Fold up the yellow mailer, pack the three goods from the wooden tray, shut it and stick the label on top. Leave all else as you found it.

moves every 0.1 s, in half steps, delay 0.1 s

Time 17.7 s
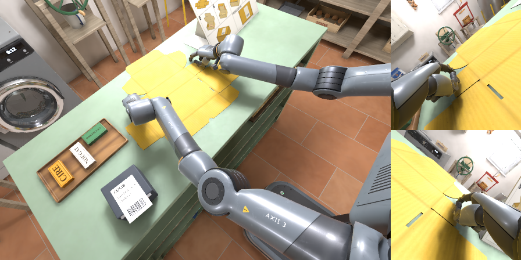C561 R495662428484597515429477567000t535578594i530612619m506540565r487537560e598626361 L430662369487598517558522422000t535423594i530389620m506460565r487463560e506606274

R487506473i499495502e498502500 L527508511i500503501
R485504470 L531508511
R499504472i499494503 L536508500i500505502
R521506468i499494503 L544508482
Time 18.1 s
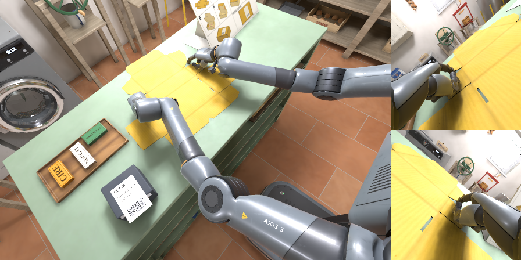C561 R493661423484598515429478567000t535578594i530611620m506540565r487537560e598626360 L436662371487598518559522422000t535423594i530388620m506460565r487463560e506610271

R539506468 L548508467i499506502e491534431
R546506466 L552508463i499508503
R545508468 L552508463i499508503
R545508470 L550508463i499508503
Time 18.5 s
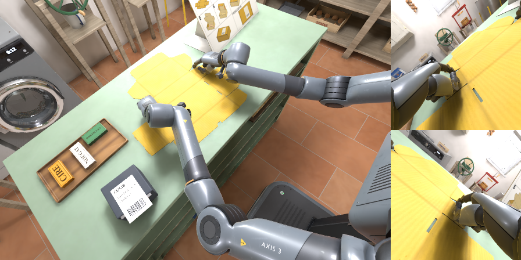C561 R501661416484597515429478567000t535578594i530611621m506540565r487537560e606633357 L446662364486597518559522422000t535423594i530387619m506460565r487463560e505617257

R545508470 L550508463496502498500i499508503
R545508468 L552510463i499509503
R545508468 L550510463
R545508468 L550510465i499509503
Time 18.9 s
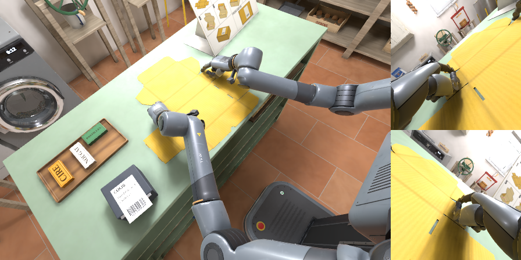C561 R510661409484597516430477567000t535578594i530612620m506540565r487537560e615639353 L457662356486597518558523422000t535423594i530388620m506460565r487463560e507623245

R545508470 L550510465i499509503
R545508468i499494502 L552510463
R545506468 L552510463i499509503
R545506468i499493502 L552510463i499510504e510508457
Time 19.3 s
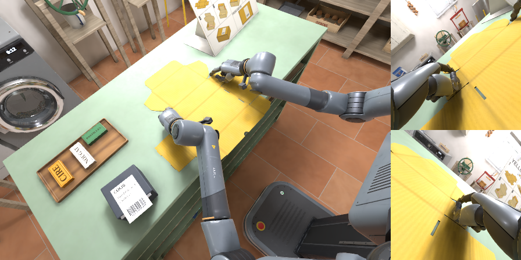C561 R520661402484597516430477567000t535578594i530612620m506540565r487537560e625644348 L467661349486597518558523422000t535423594i530389620m506460565r487463560e510628235

R545508468496498498500i499493502 L550510463
R545508470i499492502e544508484 L552512463
R539506474i499492502e537504488 L545512468
R528506481 L532512477i499509503
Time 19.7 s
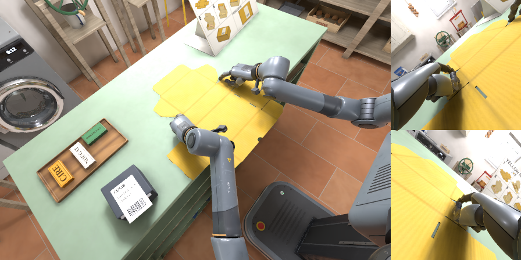C561 R529661396483597515429477567000t535578594i530610620m506540565r487537560e634647344 L478661341486597519558523422000t535423594i530389621m506460565r487463560e513630225

R517508490i499493502 L520512486
hold
R502508498i499494502
hold
hold
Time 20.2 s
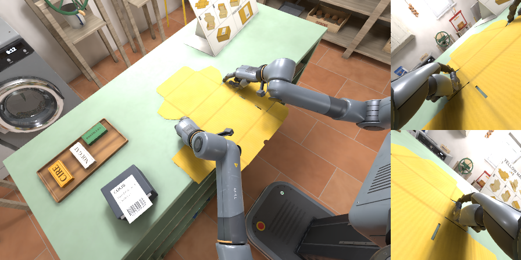C561 R532661394483597515429477567000t535578594i529609621m506540565r487537560e638647342 L481661339486597519558523422000t535423594i530389621m506460565r487463560e515631222

R502508498i499493502 L500510496
R503508494498500496500 L501508494
L503508494i499509502
R502506498i499494502 L499508492
R509500515 L483502486i499509502
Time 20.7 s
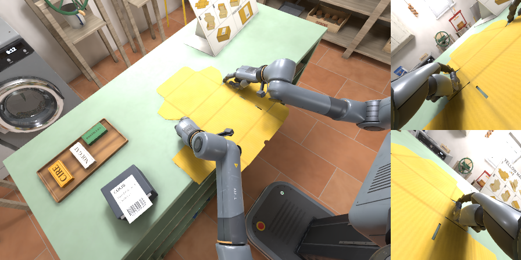C561 R532661393484597515429478567000t535578594i529609620m506540565r487537560e638647342 L481661338487597518558523422000t535423594i530390621m506460565r487463560e515631221

R515490532 L470490481
R515464534 L478466480
R512434525i500499501 L502442482
R519410514i500504499 L539434474i500496499
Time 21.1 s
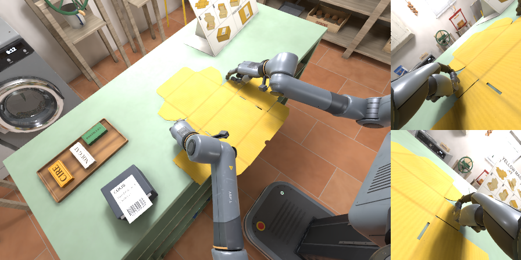C561 R535658398485598514429479567000t535578594i529604622m506540565r487537560e639646345 L478658335487598517558521422000t535423594i529398622m506460565r487463560e513628219

R527406507i501506498 L572440465i501493498
R520438504 L585444458i501493498
L580450462e507492471
L547470477i500498500e500492484
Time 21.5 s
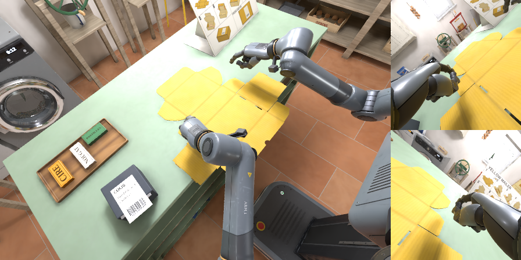C561 R539640400485598514429479567000t535578594i529609621m506540565r487537560e636644350 L490644327487598517558522422000t535423594i529392621m506460565r487463560e514626212

R498502500 L515492493i500499500e498498498
Le500500502
hold
hold
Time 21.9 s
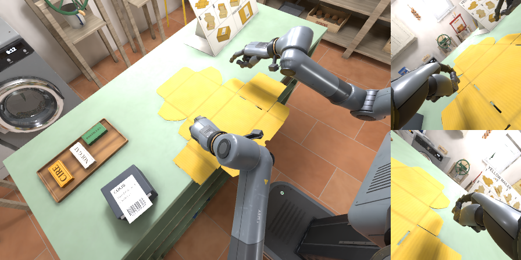C561 R539640400485598514429479567000t535578594i529610620m506540565r487537560e636644350 L496640324487598517559521422000t535423594i529390621m506460565r487463560e515625210

Lt500507508m500501504
Lt497527524i500501502m500500522r501503514
Lt490564531i500503502m500473551r500490545
Lt486575521i500504502m500440553r497453560
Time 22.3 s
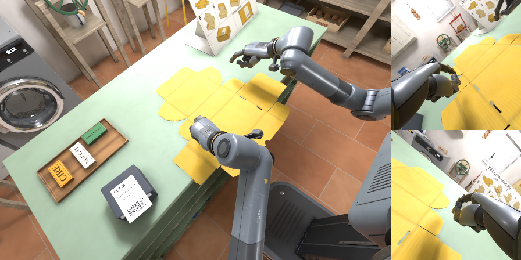C561 R539640400485598514429479567000t535578594i529610620m506540565r487537560e636644350 L496640324487598517559521422000t535431603i530390621m506462572r487464563e515625210

Lt485560506m500442535r495435546
Lt490534496m500463509r495442516
Lt495516496m500482500
Lm500489499r499487497
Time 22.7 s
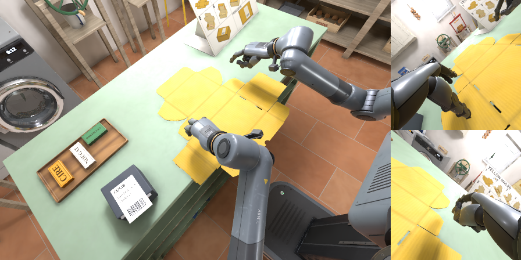C561 R539640400485598514429479567000t535578594i529610620m506540565r487537560e636644350 L496640324487598517559521422089t519505624i529397625m506404625r483406624e514625210

hold
hold
Rt500493508i500500501m500499504r500500501
Rt497471524i500499502m500501523r501497513
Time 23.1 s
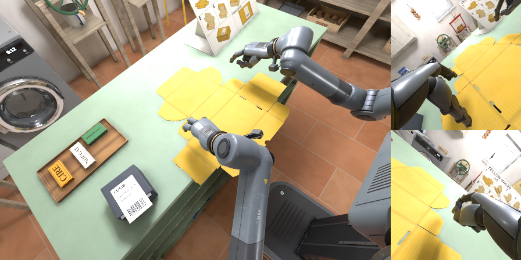C561 R539640400485598514429479567000t535577594i529610620m506540565r487537560e636644350 L496640324487598517559521422096t517513622i529398625m506393625r482393621e514625210

Rt491444530i499495503m500527551r500510544
Rt486422520i500496502m500560553r497547560
Rt485440507r495565546
Rt490462497m500537509r495559517
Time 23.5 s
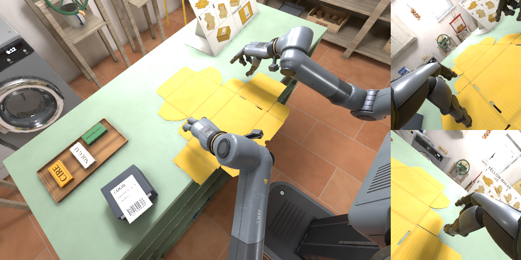C561 R539640400485598514429479567063t525513627i529606623m506577623r486560616e636644350 L496640324487598517559521422096t517513622i529398625m506393624r482393621e514625210

Rt495484496m500518500
Rm500511499r499513498
Rt499497499
R500498502498500500500t499503501i499492502m500497500r500499499 L504500500500504500500t500498501i500501500m500503500r500503500
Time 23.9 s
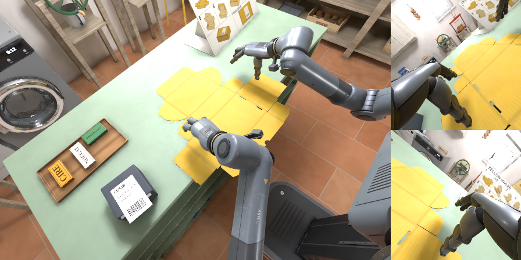C561 R539640400485598514429479567096t518488622i529606623m506606625r482606622e636644350 L496640324487598517559521422096t517513622i529398625m506393624r482393621e515625210

R499496508485500505500m500495500r500496499 L516502506498516504500t499492502i500503500m500509500r501509500
R496492516471500509500t500504501m500495500 L529504509495528510500t499489502i500503500m500512500r501511500
R496492522465500511500t500505501m500496500r500496500 L535506512495534512500t500494501i500501499m500505500r500505500
R498490522463500510500t500507502i500496500r500497500 L535506512495534512500i500498498m500504500r500503500
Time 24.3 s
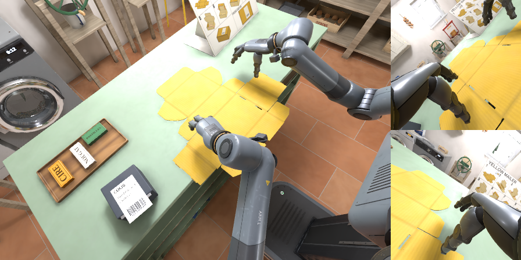C561 R538639402480598500430486570092t517492623i528599625m506601625r482602621e634644351 L501641326485598516545521413085t516505624i528405627m506403624r483403621e514624209

R498492520463502510500t500502500i500500499 L533506509495534512500i500497498
R496492520465502511500 L533506509495536510500i500496498r500502500
R496492520465500511500i500503500 L533504509497536510500i500496498
R498492518465500511500 L533504511497534510500t500498499i501494498
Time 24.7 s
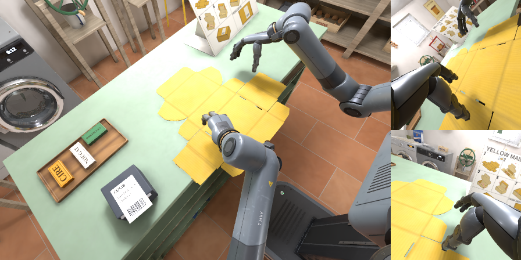C561 R537638405472592473430500572087t517495624i528598624m506599625r483599621e627642353 L508642328481597517518521404082t517504624i528406627m506405624r483405621e511620209

R498494518465500511500 L533506509495534512500t500495501i501495499m500502500
R496494520465500511500 L533506509495534512500t500499500i501493498m500501500
R498494520465502511500 L533506509495534510500t500499500i500497498m500499500
R498494518465502511500 L533506509495534510500t500501499i500499498m500499500
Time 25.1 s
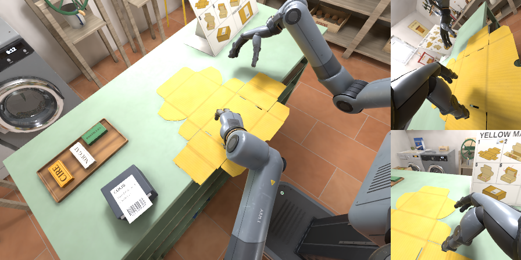C561 R536636409465578449429514569088t517495623i528599625m506599625r483599621e622640356 L516644330477595519491518402081t517501624i528403626m506406624r483405621e507617210

R496496518465500509500 L535504510495536512500
R496496518465500509500 L535504510495536512500
R498496520467502511500 L535506510495534510500t500499500i500500499
R498496518465502511500 L535508510495534510500t499500500i500503500
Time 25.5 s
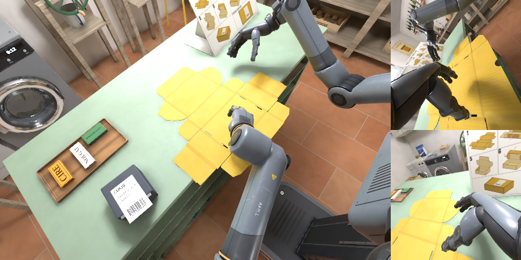C561 R535634412460559430428527564088t517495623i528599625m506599625r483599621e617636359 L523645332474594522463511408082t517502623i528402624m506405624r483405621e503613214

R496496518465500511500 L535514508497534512500
R494498518465500509500 L533522507499530514500
R490506519466502503500 L526538503505520515500
R482514520466504495500 L515550495511508515500t501500500
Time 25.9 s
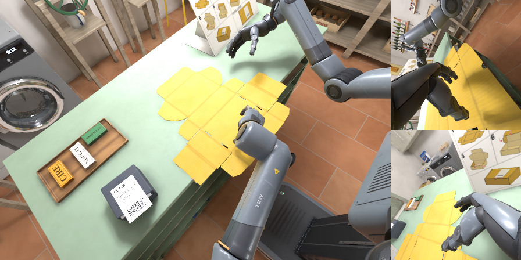C561 R534633415456534417425538555088t517495623i528599625m506599625r483599621e613632363 L531649334470591527442505419080t516502623i528405625m506405624r483405621e501611218

R474526518469506485500 L507540493509502511500
R470532515474506479500 L504522496
R481522510485504484500 L500516498502500502500
L500516500502500502500
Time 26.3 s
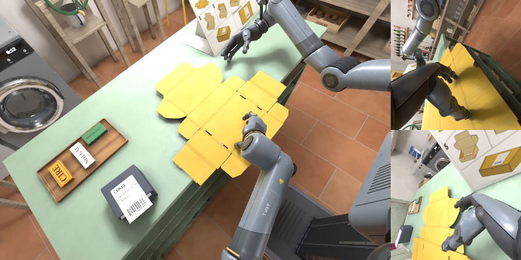C561 R528638418456520412432557546088t517495623i528599625m506599625r483599621e608625369 L532656334465588533440506420080t517502623i528406625m506405624r483405621e505617216

L500516500
L500514498502500502500i500499500
hold
L500504500
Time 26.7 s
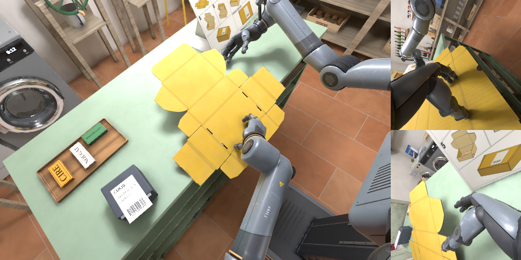C561 R528638418456520412433558547088t517495623i528599625m506599625r483599621e608624369 L532659334464587534440506420080t517501623i528405625m506405624r483405621e507618214

hold
hold
hold
R476500476
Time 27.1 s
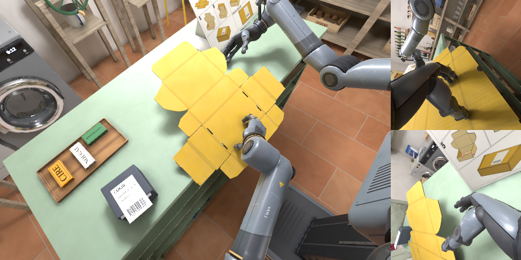C561 R528638419456520412433558547088t517495623i528599625m506599625r483599621e608624369 L532659334464587534440506420080t517502623i528405625m506405624r483405621e507619214

R453500449
R444500438
R449500443t500503500i500498500m500498500r500496500e498518478 L496496500500500502500
R465498468t500506500i499492500m500495500r501494500e505506494 L487474505507500509500
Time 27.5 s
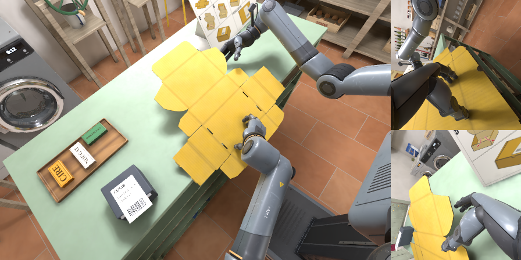C561 R518638408456520412433558547088t517495623i528599625m506599625r483599621e605628364 L532659334463587534440506420081t517501623i528404625m506405624r483405621e507619214

R484498494i500496500r501494500 L479452508516500518500i500501501
Rt500505500i500502500m500495500r501494500 L477458508520500522500
Rt500504500m500495500 L475478508522500524500i500501500
Rt500504501i500497500m500499500 L477494510523500526500
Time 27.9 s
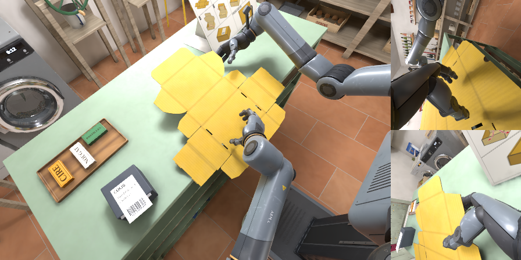C561 R515638406456520412433558547077t517501624i528597625m506593625r483591621e605628363 L527651335453577544439507421080t517502623i528405625m506405624r483405621e507618212

Rt500512501i499490501m500498500r500498500 L479504514524500524500
Rt501521499i499485500m500496499r500500501 L480512516524500524500
Rt501524498i499486500m500494500r500498500 L482518516522500524500
Rt500491499i500502499m500499500r500501500 L489526511514500518500
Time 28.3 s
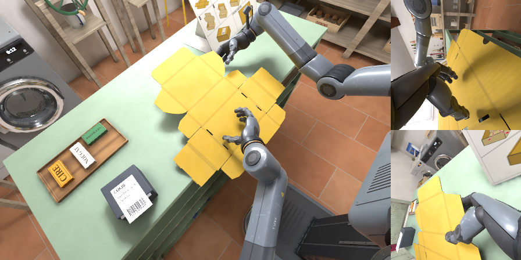C561 R515638406456520412433558547053t518517624i527585626m506589624r484590621e605628363 L522651339440558556437510423080t517502623i528406625m506405624r483405621e515625208

Rt499482500i501508499m500502500 L495530506509500511500
Ri501510499m500503500r500501500 L498528502
R500498500502498502500t499502500i500502500m500497500r500497500 L498530500i500499500
R503490494511498513500t500505500m500495500r500495500 L496528500
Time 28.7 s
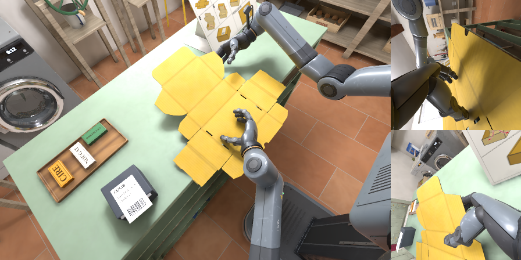C561 R515638406456520412433557547069t517505624i528592624m506590624r484590621e605628363 L521654340436548560437511423080t516502623i528406625m506405624r483405621e524631207

R507480489520496522500i500499500m500495500r500495500 Li500498500
R512474483525496527500t500504500m500495500r500495500e536532483 Lt502498501
R514474479525496529500m500495500r500495500e542532484 Lt503498501i500497500
R519476476525496527500t500504500i500495501m500499500r500498500e537532476
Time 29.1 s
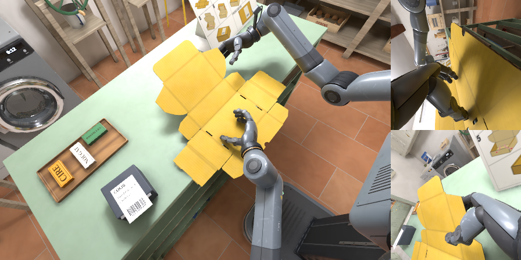C561 R518633403454527416424538553059t517512624i528592624m506583624r484584621e610633360 L521654340436548560437512423080t515502623i528407625m506405624r483405621e525632206

R521476472525496527500t501513499i499490501m500498500e541530476 Lt504498501
R530474465525496527500t502522496i499484500m500496499e553530475 L496524500i500496499
R538472458524496524500t502522495i499485500m500495499e552530467 Lt505498500
R547470448518496518500t499489501i500495500m500500501r500498500 Lt504499500
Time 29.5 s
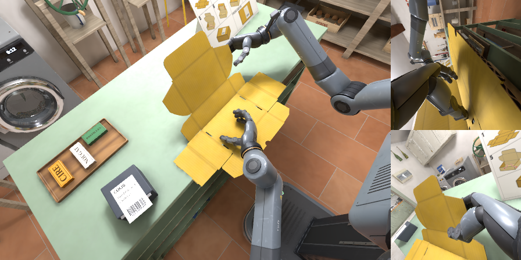C561 R524628396449535421419511557035t518529622i527582625m506579624r484582621e620640355 L521655340436548560437512423080t515502624i528406625m506405624r483405621e525632206

R554472443513498511500m500502501e560526464 Lt502495501i500501500m500502500
R558482440509498509500e574524463 Lt502493501i500503501
R560492440507498511500i500499499e571522453 Lt502495501i500502501m500501500
R558506442510498519500t500498500e578518442 Lt502498500i500501500
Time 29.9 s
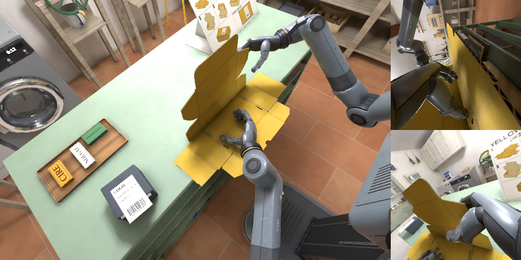C561 R536622384446538425418497557050t517514624i527581625m506580625r484581621e633646346 L521655340436548560437512423076t515499624i528407625m506406624r483405621e525632206

R554518445515498528500e581512434 Lt502500500
R549526455519498532500e579504436 Lt502501500m500499500
R542530460519498532500m500499500r500499500e564500438 Li500499500
R536536465517498530500i500501501e552498445 Lt502502500
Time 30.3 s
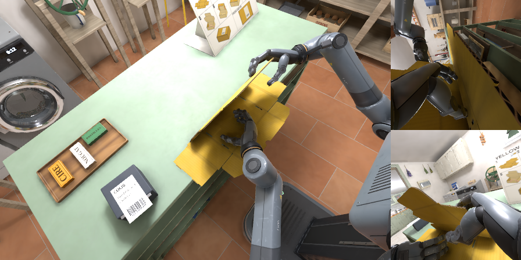C561 R548626372438536430421472555050t517514624i527579624m506581625r484582621e650648332 L521655340436548560437512423076t515498624i528407625m506406624r483405621e525632206

R531538471517498528500r500498500e545494454
R529540475518498526500e540490462
R524538476514498523500r500497500e531490469
R514524485509500515500e518494482
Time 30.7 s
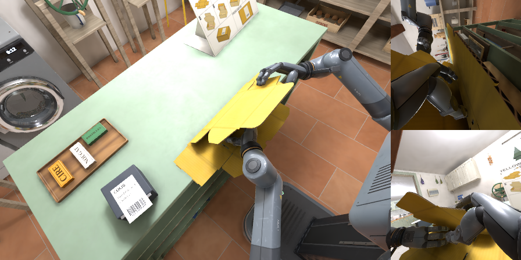C561 R555634366432533435429449549050t517514624i527580625m506580625r484582621e661647321 L521655340436548560437512424076t515499624i528407625m506406624r483405621e525632206

hold
hold
hold
R500502502
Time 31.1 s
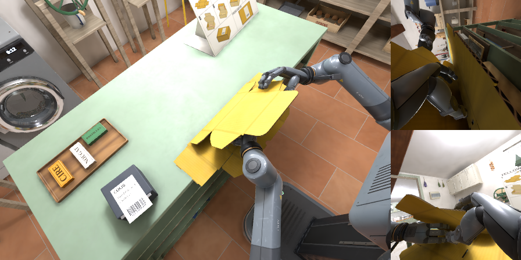C561 R556636364430531436432444547050t517514624i527580625m506580625r484580621e663646318 L521655340436548560437512424076t515499624i528407625m506406624r483405621e525632206

hold
hold
Lt502502500
Rr500497500
hold
hold
Rr500498500
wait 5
Rt500503500i500497500m500497500r500499500
Rt500508500i499491500m500491500
Rt500502500i500498500m500499500
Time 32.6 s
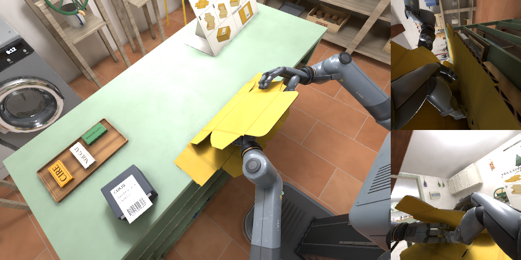C561 R556636364430531436432445547049t517514624i527580625m506579625r484580621e663646318 L521655340436548560437512424076t515499624i528407625m506406624r483405621e525632206

Rt501511498i500494499m500497499
Rt502519496i499491498m500496498r500497499
Rt502527493i499485497m500491498r500496499
Ri499489497
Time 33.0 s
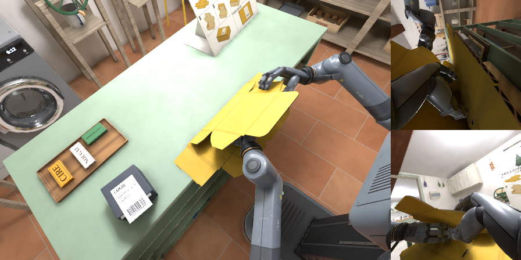C561 R556636364430531436432445547030t518526622i526571624m506575624r485579621e663646318 L521655340436548560437512424076t515499624i528407625m506406624r483405621e525632206

Rt501513496i499489498m500491499r500497500
Rt500503500i500494499m500493499r500498500
Rt498478507i501508503m500500502r501494501
Rt498474506i501510502
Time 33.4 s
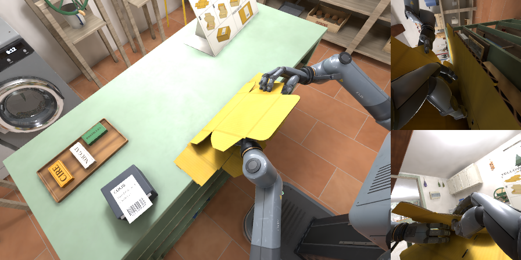C561 R556636364430531436432445547004t519544618i525561623m506568624r485575620e663646318 L521655340436548560437512424076t515499624i528407625m506406624r483405621e525632206

Rt498479504i501511502r500495500
Rt500494501i500502500r500495500
Rt500502500r500495499
Ri500497500r500495499
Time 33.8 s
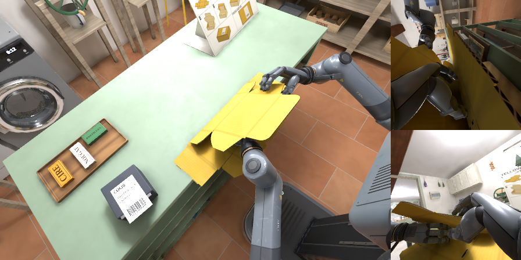C561 R556636365430531436432444547033t516521624i526572625m506569625r485572621e663646318 L521655340436548560437512424076t515499624i528407625m506406624r483405621e525632206

Rr500494499
Ri500499500m500500499
R496498504498500498500t500502500i500498500m500498500r500497499
R480482518491500487500t500504499i500496499m500497499
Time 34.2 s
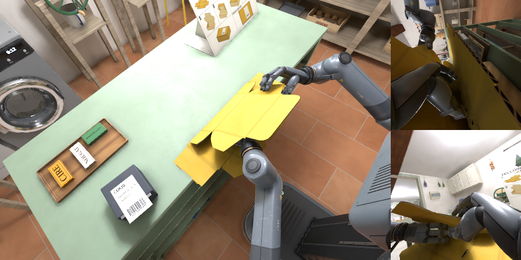C561 R556636365430531436432444547029t517524624i526569625m506569625r485571622e663646318 L521655340436548560437512424076t515499624i528407625m506406624r483405621e525632206

R462464534482500474500t501508498i500495499m500497499
R455458544479500470500t500501500i500499500m500499500r500497500
R457460546479500470500i500501500m500501500
R459468548481500468500
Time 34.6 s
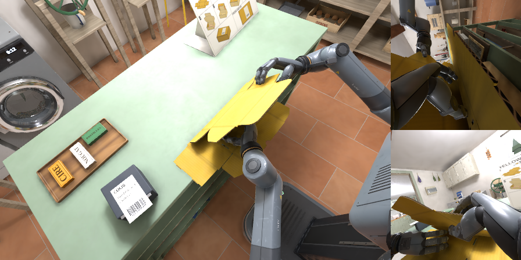C561 R550629370435534432424461552020t517530623i525565624m506566624r485569621e662646331 L521655340436548560437512424076t515499624i528407625m506406624r483405621e525632206

R463476549481502468500t500501500i500499500m500498500r500500501
R467480547483508470500t500503500i500498500m500499500r500499500
R472480543489514473500t501509498i500495499m500497499r500498499
R479480534498522478500t501514496i499492498m500495498r500497499
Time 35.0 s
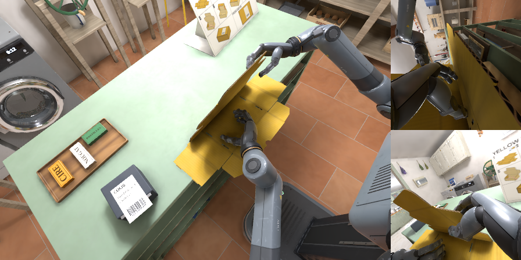C561 R542623380443538427419487557021t517528623i525565624m506566625r486568622e656641350 L521655340436548560437512424076t515499624i528407625m506406624r483405621e525632206

R485482527506528480500t500498500i500501500m500499500
R490482519508530483500t499493502
R490482519510532485500
R488484519510532485500
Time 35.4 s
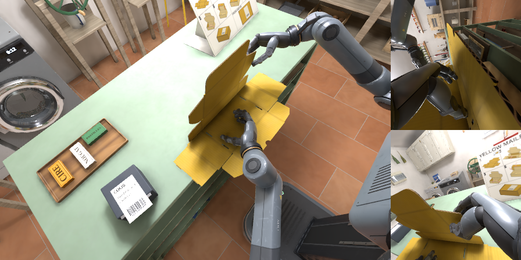C561 R539619387437548439430498572015t517532623i525563624m506564624r486565621e655638356 L521655340436548560437512424076t515499624i528407625m506406624r483405621e525632206

R488484519508530485500
R491490513505518490500
R495498506502506498500
hold
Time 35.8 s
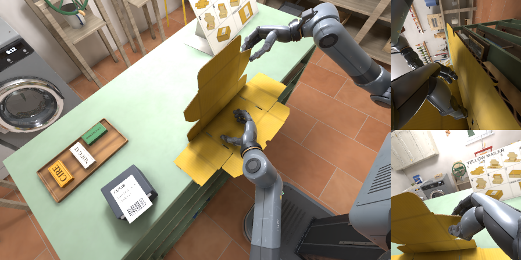C561 R537615391431557456446500584020t516529624i525565624m506565624r486565621e652638358 L521655340436548560437512424076t515499624i528407625m506406624r483405621e525632206

Rt500504500i500499500m500498500r500498500
Rt500506500i500497500m500496500r500496500
Rm500496500r500501500
Rt500505500i500496500m500496500
